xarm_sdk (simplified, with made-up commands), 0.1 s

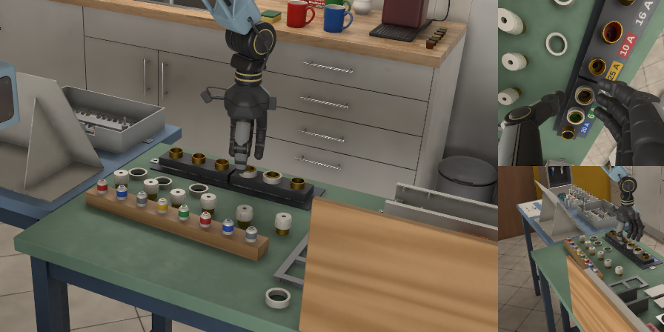R 856 -60 79, 1 0 -100, 92 40 1, 55, tips 0 -40 176, 30 38 178, 0 38 178, -30 37 178. Camera -410 -792 742, 79 45 -43, 51 -86 5
arm.set_servo_cartesian([856.3, -60.2, 79.4, 179.6, -0.1, 113.3])
arm.set_gripper_position(304)
arm.move_thumb(0.0, -39.8, 175.8)
arm.move_index(30.3, 37.6, 177.9)
arm.move_middle(0.0, 38.1, 178.3)
arm.move_ring(-30.3, 37.1, 178.2)

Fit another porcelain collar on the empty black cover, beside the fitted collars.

arm.set_servo_cartesian([829.8, -42.4, 86.2, 179.6, -0.1, 134.3])
arm.set_gripper_position(305)
arm.move_thumb(0.0, -40.0, 175.8)
arm.move_index(30.3, 36.9, 178.1)
arm.move_middle(0.0, 37.6, 178.3)
